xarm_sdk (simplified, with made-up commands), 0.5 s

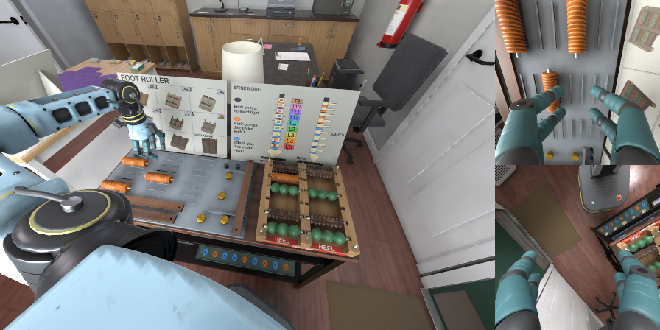R 316 -301 264, 0 0 -100, 16 99 0, 112, tips 19 -66 131, 19 66 131, -19 66 131, -19 -66 131. L 316 580 101, 0 -1 -100, 92 40 0, 35, tips 19 26 131, 19 -26 131, -19 -26 131, -19 26 131. Base. Head 33 49. Camera 117 44 550, 55 36 -75, 55 -84 0
right.set_servo_cartesian([315.9, -300.6, 263.5, 179.9, 0.0, 170.9])
right.set_gripper_position(850)
right.move_thumb(18.6, -65.9, 131.2)
right.move_index(18.6, 65.7, 131.2)
right.move_middle(-18.6, 65.7, 131.2)
right.move_ring(-18.6, -65.7, 131.2)
left.set_servo_cartesian([315.8, 579.6, 101.5, -179.7, 0.7, 113.6])
left.set_gripper_position(268)
left.move_thumb(18.6, 25.8, 131.3)
left.move_index(18.6, -25.7, 130.8)
left.move_middle(-18.6, -25.6, 130.8)
left.move_ring(-18.6, 25.6, 130.6)
base.move(0.0, 0.0, 0.0)
head.move(33.2, 48.7)

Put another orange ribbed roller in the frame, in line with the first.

right.set_servo_cartesian([316.1, -300.4, 263.6, 179.9, 0.0, 170.9])
left.set_servo_cartesian([266.8, 686.6, 85.2, -179.8, 0.1, 113.7])
left.set_gripper_position(272)
left.move_index(18.6, -25.4, 130.8)
left.move_middle(-18.6, -25.3, 130.7)
left.move_ring(-18.6, 25.7, 130.5)
